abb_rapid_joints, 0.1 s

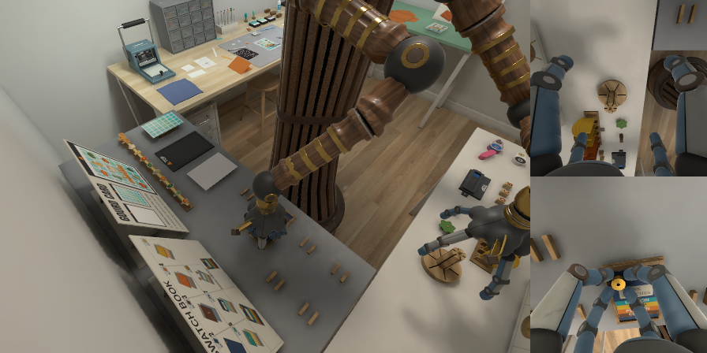R joints -43 84 136 108 -64 -50 112, 530 -247 40, 0 0 -100, -99 16 0, 32, tips 0 -26 179, 26 0 179, 0 26 179, -26 0 179. L joints 55 54 -82 102 56 -103 130, 661 285 213, 0 0 -100, 0 -100 0, 195, tips 0 110 179, 110 0 179, 0 -110 179, -110 0 179. Torso joints 504. Base. Camera 927 -275 859, -62 3 -78, 1 100 3
T_ROB_R: MoveAbsJ [-43.0,83.8,136.0,108.4,-64.4,-50.0,111.9], vmax, fine, tool0;
T_ROB_R: g_MoveTo 31.8;
T_ROB_R: Set_thumb [0.0,-25.5,178.7];
T_ROB_R: Set_index [25.6,0.3,178.7];
T_ROB_R: Set_middle [-0.3,25.9,178.8];
T_ROB_R: Set_ring [-26.4,0.4,179.0];
T_ROB_L: MoveAbsJ [55.3,54.4,-82.1,102.1,55.8,-103.3,130.2], vmax, fine, tool0;
T_ROB_L: g_MoveTo 195.4;
T_ROB_L: Set_thumb [0.0,109.8,178.8];
T_ROB_L: Set_index [109.8,0.0,178.8];
T_ROB_L: Set_middle [0.0,-109.8,178.8];
T_ROB_L: Set_ring [-109.8,0.0,178.8];
Set_torso [504.3];
Set_base [0.0,0.0,0.0];

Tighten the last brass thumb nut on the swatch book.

T_ROB_R: MoveAbsJ [-47.0,79.8,131.9,108.4,-62.7,-55.5,89.9], vmax, fine, tool0;
T_ROB_R: g_MoveTo 32.6;
T_ROB_R: Set_thumb [0.0,-26.5,178.7];
T_ROB_R: Set_index [26.0,0.3,178.9];
T_ROB_R: Set_middle [-0.3,25.5,178.6];
T_ROB_R: Set_ring [-26.3,0.4,179.1];
